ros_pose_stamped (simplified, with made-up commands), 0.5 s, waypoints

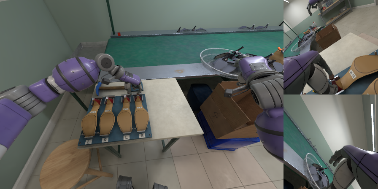R 585 -344 254, 55 -44 -71, 81 7 58, 68, tips 15 5 124, 23 88 125, 6 88 125, -10 41 66. L 526 114 106, -1 -5 -100, -31 95 -4, 17, tips 15 -24 125, 15 -69 125, 6 -44 74, -10 -41 65. Base. Head 10 50. Camera 187 13 509, 63 11 -77, 17 -98 0
right_pose: {position: {x: 0.5852, y: -0.3442, z: 0.2540}, orientation: {x: 0.679, y: 0.628, z: 0.059, w: 0.376}}
right_gripper: {position: 0.0677}
right_thumb: {thumb_x: 0.0150, thumb_y: 0.0052, thumb_z: 0.1243}
right_index: {index_x: 0.0234, index_y: 0.0880, index_z: 0.1254}
right_middle: {middle_x: 0.0060, middle_y: 0.0879, middle_z: 0.1251}
right_ring: {ring_x: -0.0102, ring_y: 0.0406, ring_z: 0.0659}
left_pose: {position: {x: 0.5256, y: 0.1135, z: 0.1060}, orientation: {x: 0.159, y: -0.987, z: 0.023, w: 0.008}}
left_gripper: {position: 0.0169}
left_thumb: {thumb_x: 0.0150, thumb_y: -0.0245, thumb_z: 0.1245}
left_index: {index_x: 0.0151, index_y: -0.0691, index_z: 0.1251}
left_middle: {middle_x: 0.0065, middle_y: -0.0436, middle_z: 0.0737}
left_ring: {ring_x: -0.0099, ring_y: -0.0407, ring_z: 0.0654}
base: {forward: 0.0000, left: 0.0000, turn_left: 0.000}
head: {pan: 0.174, tilt: 0.873}

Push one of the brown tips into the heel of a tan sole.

right_pose: {position: {x: 0.5854, y: -0.3444, z: 0.2538}, orientation: {x: 0.679, y: 0.628, z: 0.059, w: 0.376}}
right_gripper: {position: 0.0681}
right_thumb: {thumb_x: 0.0151, thumb_y: 0.0053, thumb_z: 0.1243}
right_index: {index_x: 0.0233, index_y: 0.0879, index_z: 0.1254}
right_middle: {middle_x: 0.0060, middle_y: 0.0881, middle_z: 0.1252}
right_ring: {ring_x: -0.0102, ring_y: 0.0406, ring_z: 0.0661}
left_pose: {position: {x: 0.5282, y: 0.1187, z: 0.0946}, orientation: {x: 0.158, y: -0.987, z: 0.023, w: 0.009}}
left_gripper: {position: 0.0167}
left_thumb: {thumb_x: 0.0151, thumb_y: -0.0244, thumb_z: 0.1245}
left_index: {index_x: 0.0149, index_y: -0.0688, index_z: 0.1250}
left_middle: {middle_x: 0.0064, middle_y: -0.0438, middle_z: 0.0740}
left_ring: {ring_x: -0.0099, ring_y: -0.0407, ring_z: 0.0655}
head: {pan: 0.172, tilt: 0.873}
